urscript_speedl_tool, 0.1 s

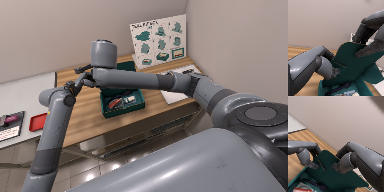R -181 394 405, -6 99 15, -37 -16 92, 0, tips 17 40 123, 24 54 124, 6 53 124, -13 52 121. L -224 470 397, 76 57 31, 35 5 -94, 5, tips 16 -37 122, 25 -58 123, 6 -60 123, -14 -61 121. Base. Camera 1497, 0 84 55, 100 0 0

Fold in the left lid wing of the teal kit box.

speedl(in_tool([-0.005, -0.001, -0.004, 0.00, 0.00, 0.00]), a=5) # right
rq_move(255) # right
set_thumb([0.000, 0.000, 0.000]) # right
set_index([0.000, 0.000, 0.000]) # right
set_middle([0.000, 0.000, 0.000]) # right
set_ring([0.000, 0.000, 0.000]) # right
speedl(in_tool([-0.019, 0.010, -0.027, 0.00, 0.00, 0.00]), a=5) # left
rq_move(242) # left
set_thumb([0.000, 0.000, 0.000]) # left
set_index([0.001, 0.014, -0.002]) # left
set_middle([0.000, 0.000, 0.000]) # left
set_ring([0.000, 0.006, -0.009]) # left
set_base([0.000, 0.000, 0.00])
